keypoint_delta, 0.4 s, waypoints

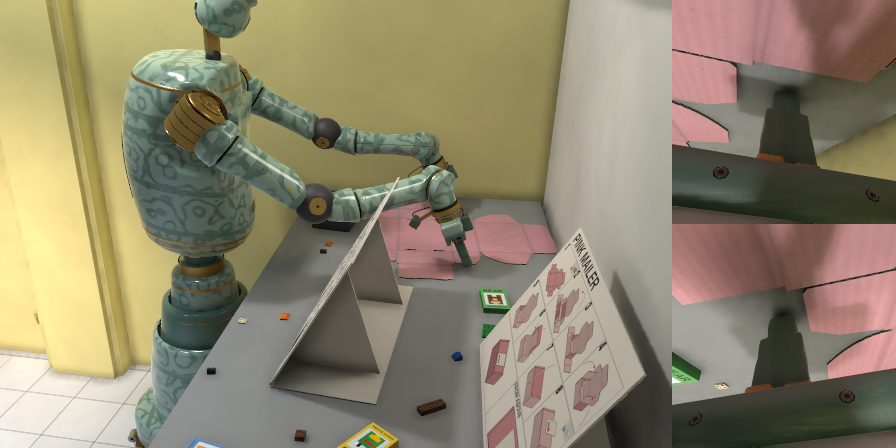R 310 676 1343, 39 91 -11, 14 6 99, 0. L 355 680 1737, 51 86 -2, 9 -3 100, 0. Base. Camera 1495, 0 39 92, 100 1 0

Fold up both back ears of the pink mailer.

R500507501499500495500501504 L499509499501499505501499496 B500500500
